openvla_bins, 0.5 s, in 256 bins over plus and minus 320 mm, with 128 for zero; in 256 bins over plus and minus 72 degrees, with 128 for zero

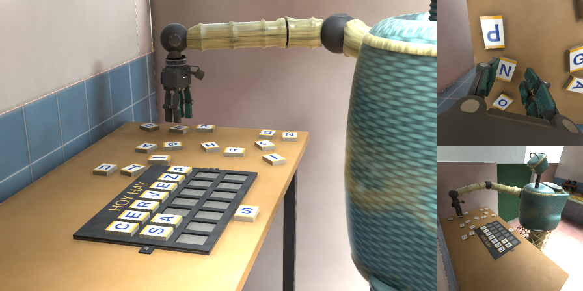R -121 -94 1761, 3 95 31, -48 28 -83, 52. Base. Camera 508, -3 -95 -31

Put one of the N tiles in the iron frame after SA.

128 129 133 128 128 128 118 128 128 128
